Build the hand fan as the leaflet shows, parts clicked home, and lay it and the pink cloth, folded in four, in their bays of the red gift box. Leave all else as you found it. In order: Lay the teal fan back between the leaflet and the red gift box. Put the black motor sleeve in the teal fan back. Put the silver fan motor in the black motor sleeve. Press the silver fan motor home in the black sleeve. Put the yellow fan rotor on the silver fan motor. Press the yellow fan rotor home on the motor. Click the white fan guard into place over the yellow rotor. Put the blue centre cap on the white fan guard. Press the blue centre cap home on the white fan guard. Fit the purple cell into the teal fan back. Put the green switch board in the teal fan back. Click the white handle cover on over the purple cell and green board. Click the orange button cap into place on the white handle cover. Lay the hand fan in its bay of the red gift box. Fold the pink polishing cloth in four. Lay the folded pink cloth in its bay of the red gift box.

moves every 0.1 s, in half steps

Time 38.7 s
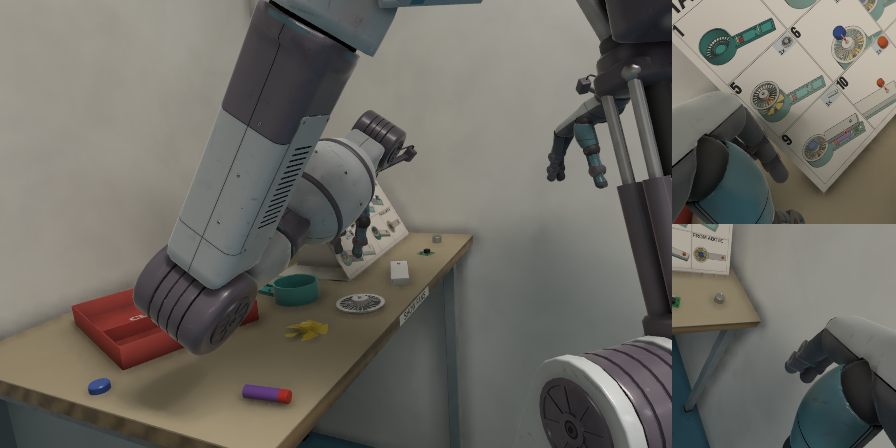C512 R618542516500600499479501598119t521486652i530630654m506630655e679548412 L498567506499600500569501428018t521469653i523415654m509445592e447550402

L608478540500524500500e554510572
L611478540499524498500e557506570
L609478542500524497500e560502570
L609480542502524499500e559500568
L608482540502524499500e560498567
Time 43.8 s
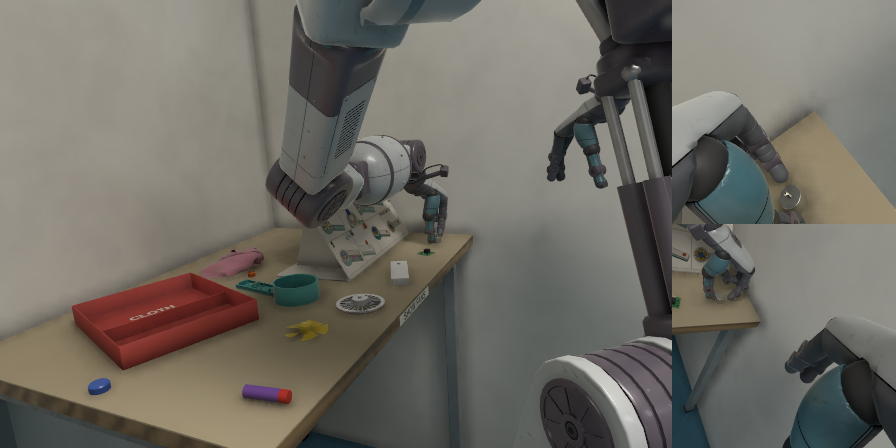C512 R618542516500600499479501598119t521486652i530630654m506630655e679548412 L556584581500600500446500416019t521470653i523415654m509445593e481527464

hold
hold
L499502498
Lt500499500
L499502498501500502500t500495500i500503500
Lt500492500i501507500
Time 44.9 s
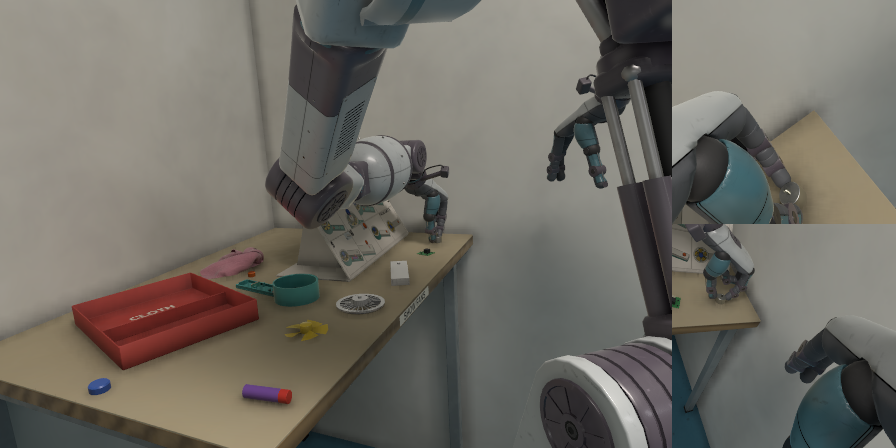C512 R618542516500600499479501598119t521486652i530630654m506630655e679548412 L556584581499600500446500416007t522461653i523422654m509445590e480527464

Lm500500496
Lt501488497i502512497m500500496
Lm500500496
L499492498m500500496
L498482497m500500496
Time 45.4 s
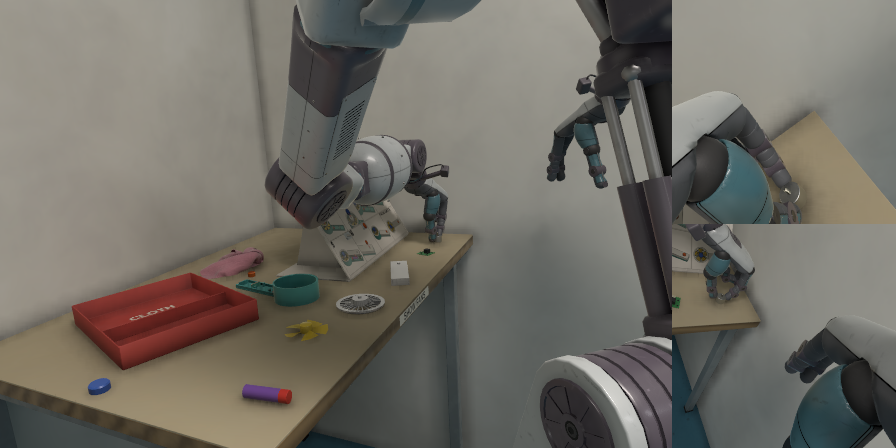C512 R618542516500600499479501598119t521486652i530630654m506630655e679548412 L556583581499600500446500416006t521460653i524423654m509445585e480527464

L490470487500496500500
L477468474500488500500t502488497m500500496
L460470452500480500500
L447476432499472498500
L433482418499466498500m500499499
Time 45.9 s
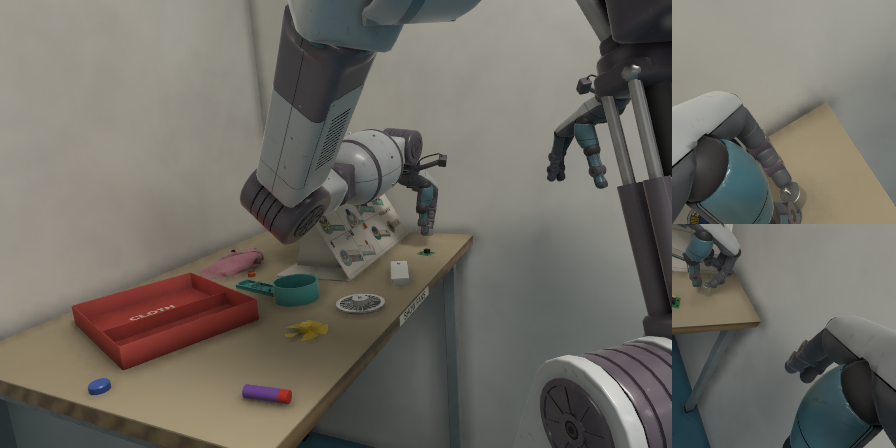C512 R618542516499600499479501598119t521486652i530630654m506630655e679548412 L547576570500600501460501408006t521460653i524423654m509445580e471531456

L430486410500462500500e433536421
L427490407498460501500
L428490409498462501500
L427492407497462500500
L426490408498460501500
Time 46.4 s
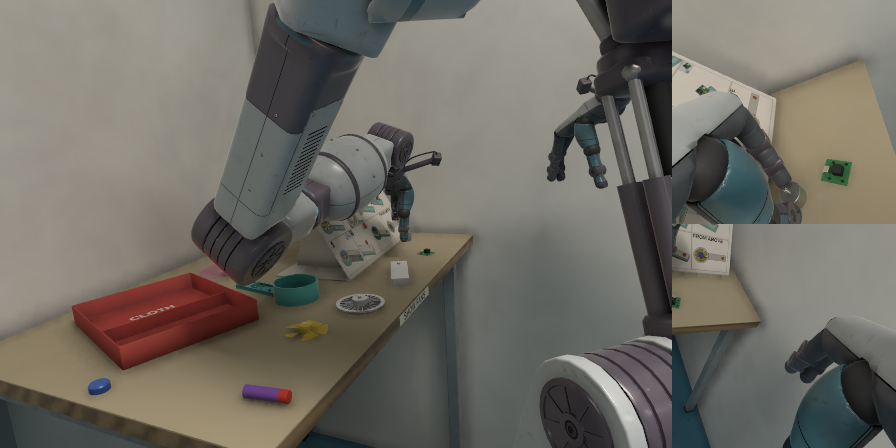C512 R618542516499600499479501598119t521486652i530630654m506630655e679548411 L530573549500600501489501401006t521460653i524423654m509444579e455540435

L427492407498460501500
L428492409498460501500e459516425
L427492407496460501500
L426490408496460501500
L426492408497462502500
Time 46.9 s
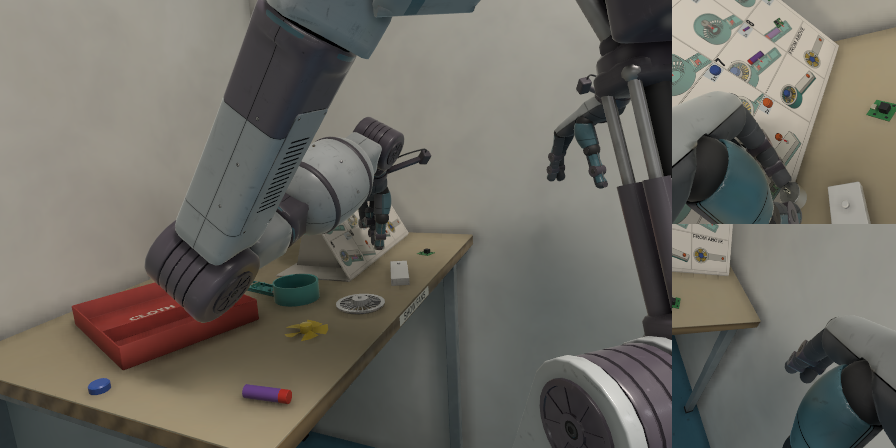C512 R618542516499600499479501598119t521486652i530630654m506630655e679548412 L510570524501600501527501404006t521460653i524423654m509444579e445544414

L427492407498462501500
L427492410498462501500e468500426
L422492414498464501500
L414494425497468502500
L407498436496472501500
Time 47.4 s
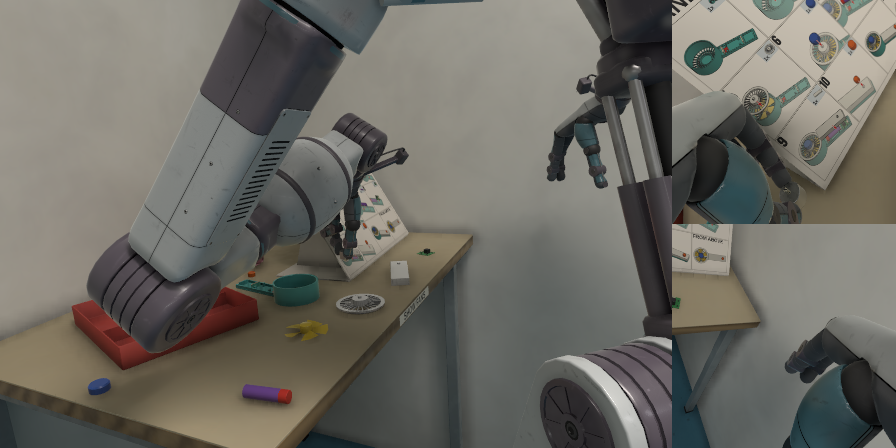C512 R618542516499600499479501598119t521486652i530630654m506630655e679548412 L493567504500600501553501415006t521460653i524423654m509444579e436544394

L399502449498476501500e451470434
L398508458498482501500e447462435
L408516468498486501500e453462440
L425520475498488501500
L446522484498492501500t503488497
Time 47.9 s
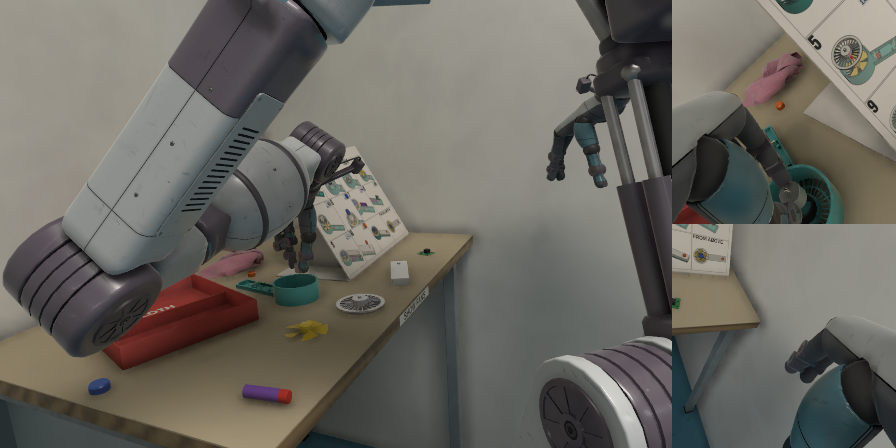C512 R618541516500600499479501598119t521486652i530630654m506630655e679548412 L468570493500600500566500425006t521460653i524423654m509444579e425536378

L469520489498496501500
L486510495
hold
hold
hold
L501504502
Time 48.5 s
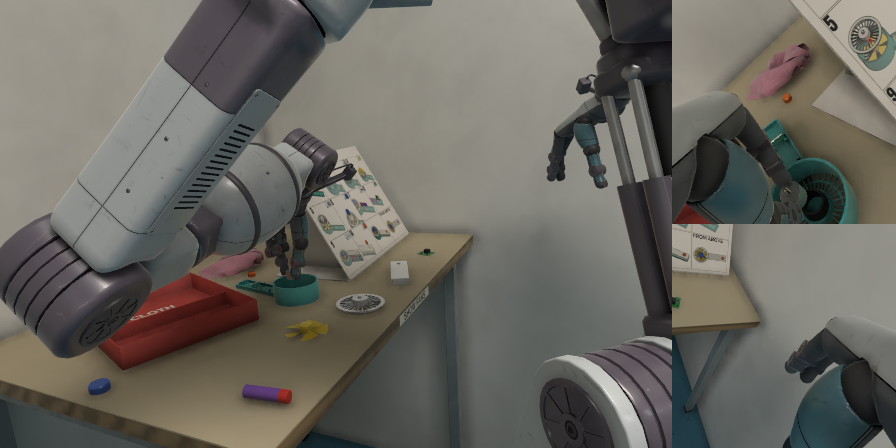C512 R618542516500600499479501598119t521486652i530630654m506630655e679548412 L465572493500600500567500425006t522460653i524423654m509444579e424534374

L504510505
L505518506
L505526506
L502530503
L501530502
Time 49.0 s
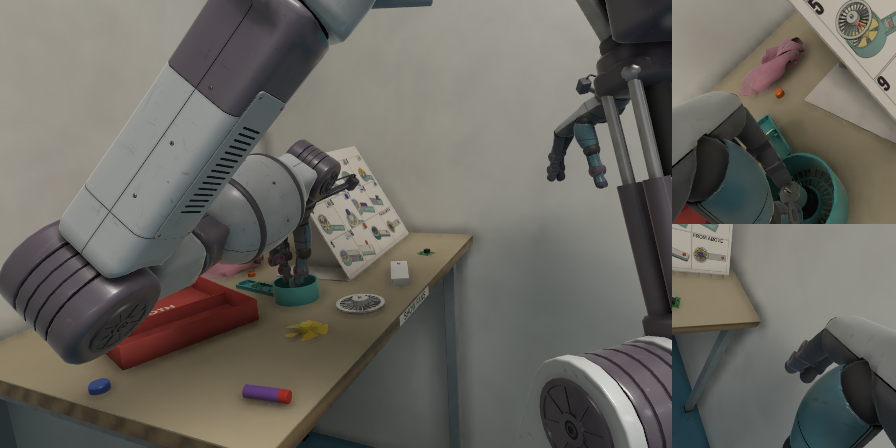C512 R618542516500600499479501598119t521486652i530630654m506630655e679548412 L466577494500600500567500425006t522460653i524423654m509444579e425536375

L501524502
L500518500
L500510500
L500506500
hold
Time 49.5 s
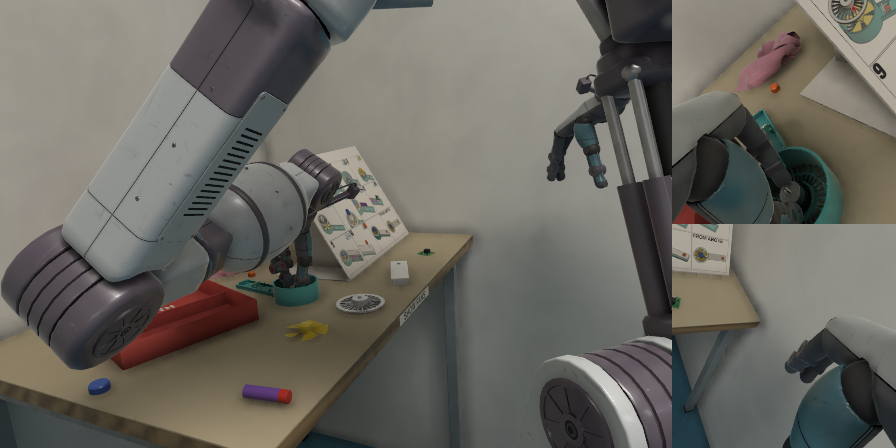C512 R618542516500600499479501598119t521486652i530630654m506630655e679548412 L466581494500600500567500425006t522460653i524423654m509444579e427537374

L500502500
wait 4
L500500500
hold
Lt502491498i501509498
L500498500t500497499i500503499
Lt500501500i500499500
hold
Lt500501500
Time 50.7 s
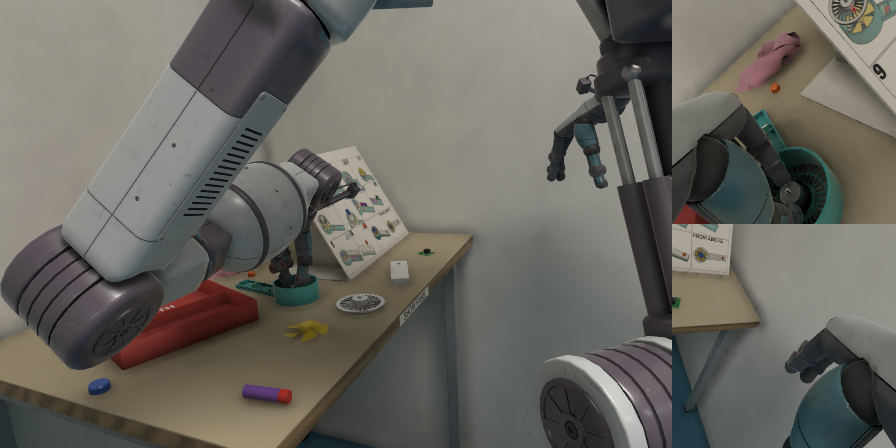C512 R618542516500600499479501598119t521486652i530630654m506630655e679548412 L466581494500600500567500425009t522462653i524421655m509444579e427537374

Li500499500
Lt500502500
Li500499500
Lt500502500m500501505
L500496500t500502500i500499500m500502509
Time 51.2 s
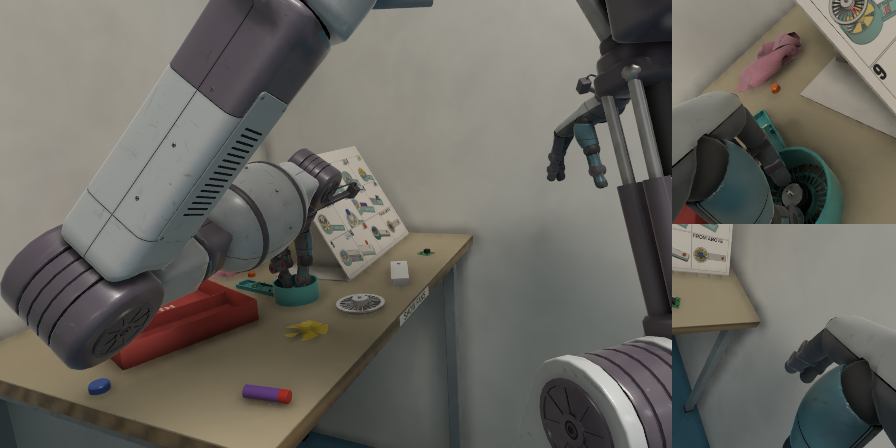C512 R618542516500600499479501598119t521486652i530630654m506630655e679548412 L466581494500600500567500425011t522464653i524420655m509445580e427537374

L500492500i499499500m500502509e494494505
L500486503m500500506
L500484503m500499504
L500486503m500500503
L500490503m499500503
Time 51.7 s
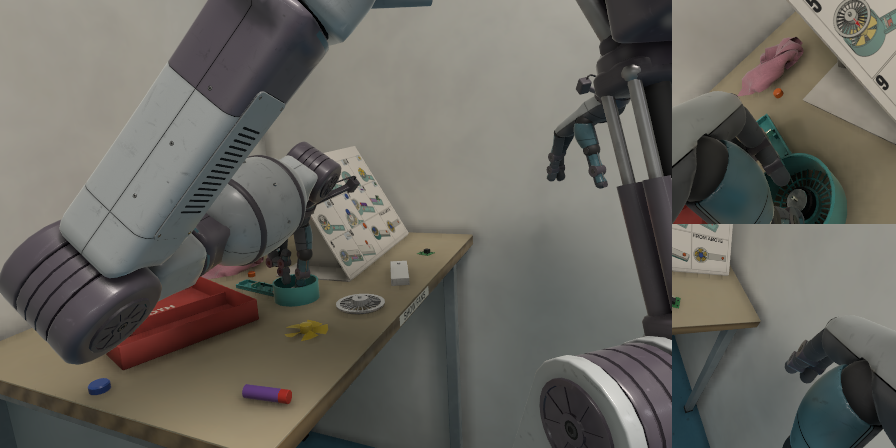C512 R618542516500600499479501598119t521486652i530630654m506630655e679548412 L466578494500600500567500425013t521465653i523419655m509446590e425536375

hold
Li500499500
hold
Lt500497500i500503500
Lt500494500i501507500
Lt500491500i501510500
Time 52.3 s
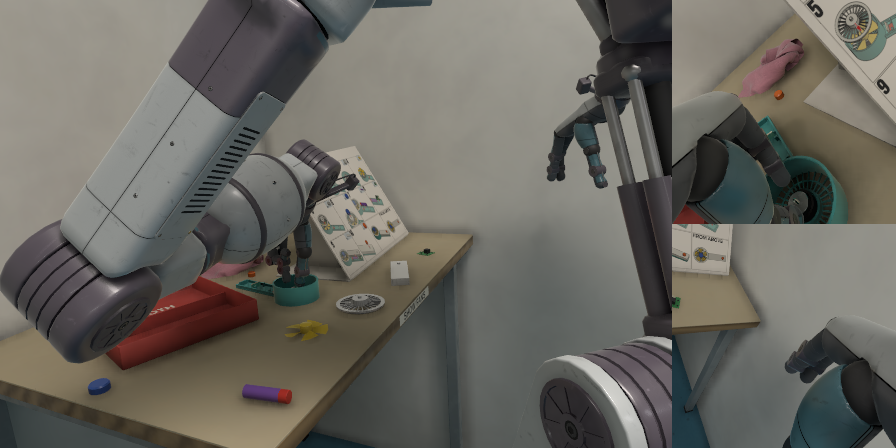C512 R618542516500600499479501598119t521486652i530630654m506630655e679548412 L466577494500600500567500425009t522463653i523421655m508446593e425536375

Lt500499500i500502500
Lt501495498i501506498m500500498
Lt500499500i500502500m501500500
Li500503501m500500501
Lt499499501m500500501
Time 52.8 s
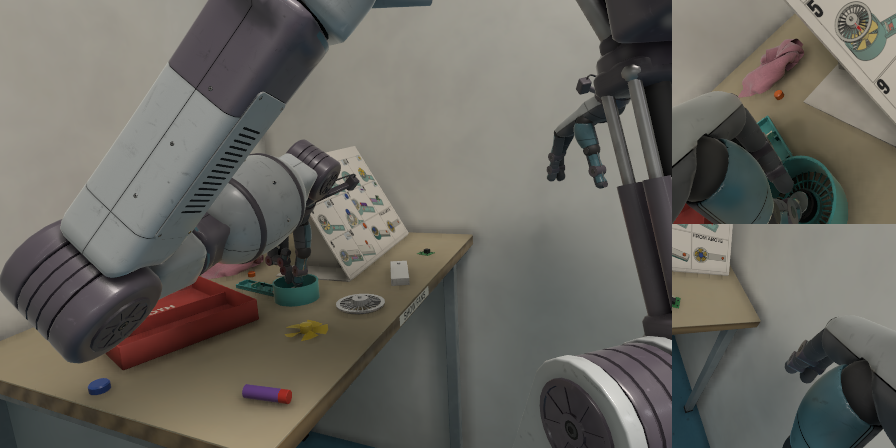C512 R618542516500600499479501598119t521486652i530630654m506630655e679548412 L466577494500600500567500425000t522457652i524428655m509446592e425536375

Lt500500501i500501500
Lt500495499i501506498m500500499
Lt500498500i500500499m500499500
L500504500i500498500m500500501
L500508500m500500501
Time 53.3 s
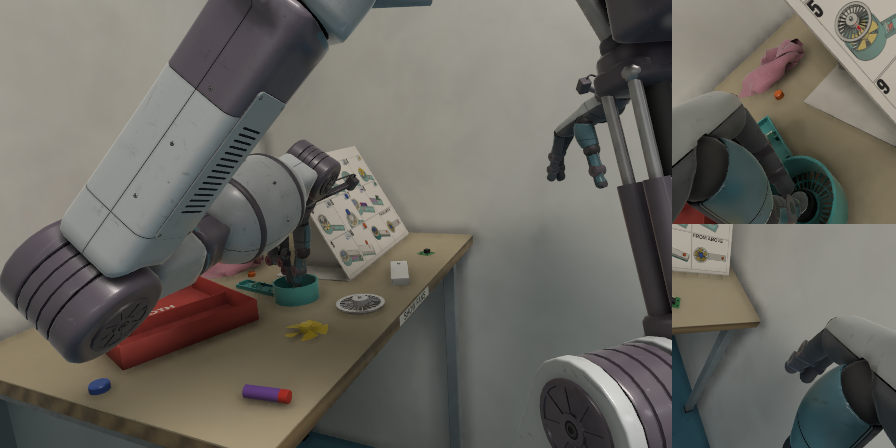C512 R618542516500600499479501598119t521486652i530630654m506630655e679548412 L466577495500600500567500425000t522455653i524430654m508445593e426536375

L500512500
L500514500
L500516500
L500516500
L500522500t500497499i500502499m500500499
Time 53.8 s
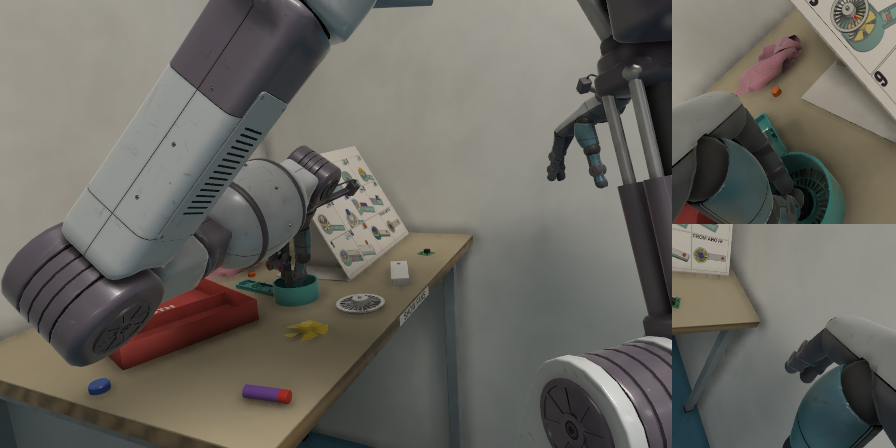C512 R618541516500600499479501598119t521486652i530630654m506630655e679548412 L466580495500600500567500425000t521455653i524429655m508446593e426537375

L500526500t501492498i501506498m500500496
L498532501t502488497i502510497
L498534501t502487496i502512496m500500496
L498538501t503487496m500500496
Lt503489497i501508497m500500496
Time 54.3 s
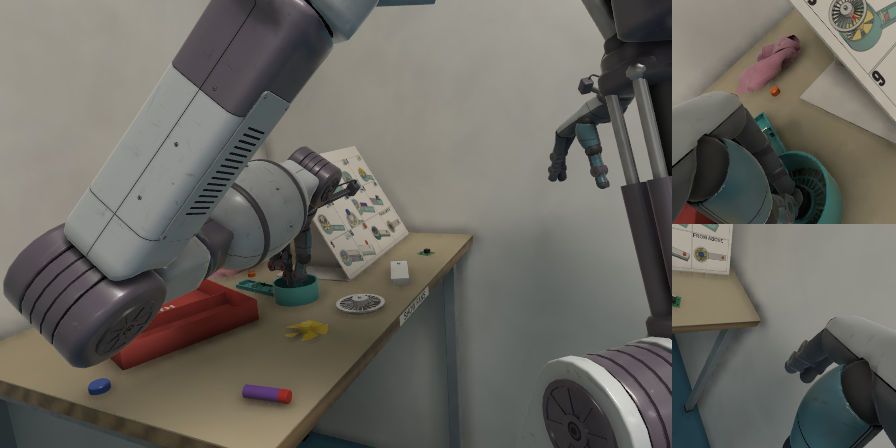C512 R619542515500600499479501598119t521486652i530630654m506630655e679548411 L466580495500600501567500425000t520453652i525432654m508445588e427537374

L496538501t503488497i501509497m500500496
hold
Lm500500496
hold
L496534501t503491497i501506498m500500496
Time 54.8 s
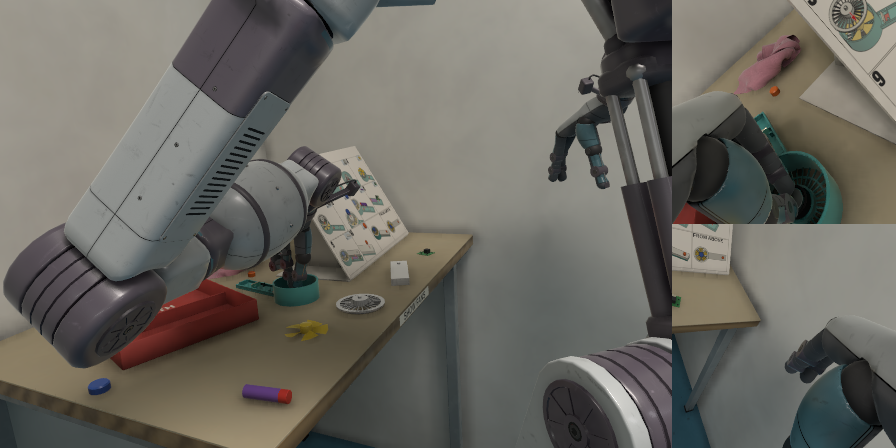C512 R619542515499600499479501598119t521486652i530630654m506630655e679548411 L466580495500600500567500425000t520453653i525432654m508445582e427537375

L497516500t503492498i501505499m500499497
L497496500e494496502
L497492500t502496499i500502499m500500502e494494502
Lt501502500i499497500m500503506e496494501
Lt501507501i499494501m500500508
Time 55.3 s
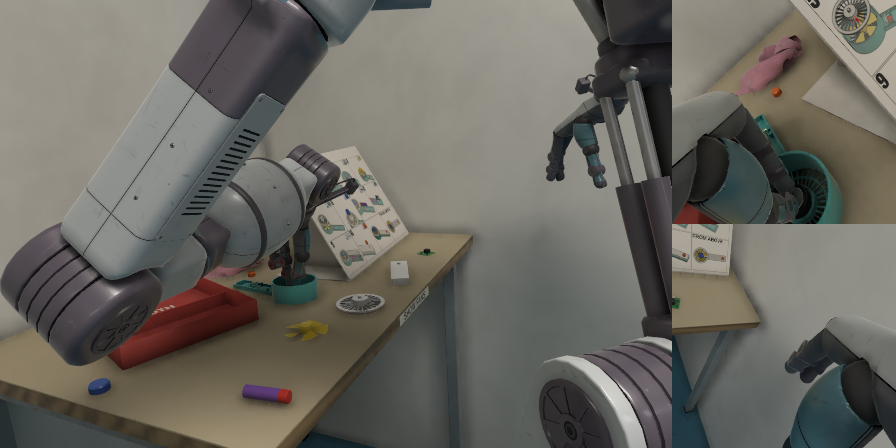C512 R618541516500600499479501598119t521486652i530630654m506630655e679548412 L466579495500600500567500425000t521452652i525431654m508445581e426537375

L502500499t500507501i499494501m500500506
Lt500505501
L500500500m500500503
L500490500m500500503
L500474497m500500503
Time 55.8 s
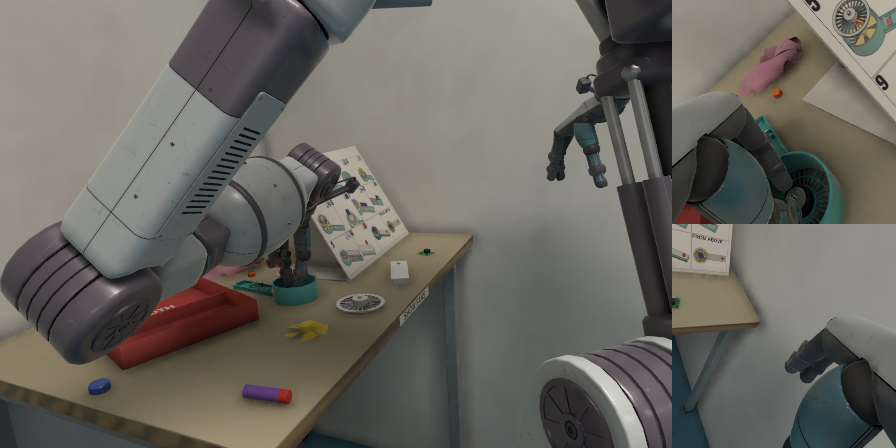C512 R618541516500600499479501598119t521486652i530630654m506630655e679548412 L466578495500600500567500425003t521459653i524425655m509446590e426537375

L502452493m500500503
L502438486
L502442480
L503460478e485484497
L502480486
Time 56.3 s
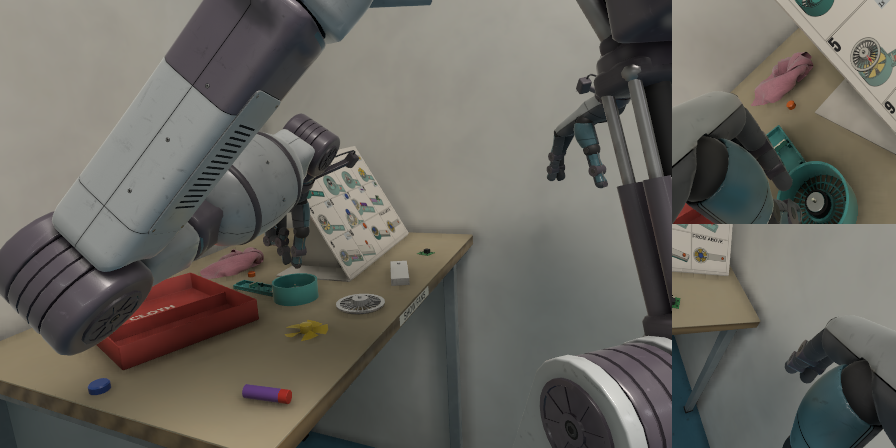C512 R618541516500600499479501598119t521486652i530630654m506630655e679548412 L466566492500600500567500425003t521459653i524425655m509446592e423534375

hold
hold
L500502500
hold
Lt500501500i500497501
Lt500513502i499484503
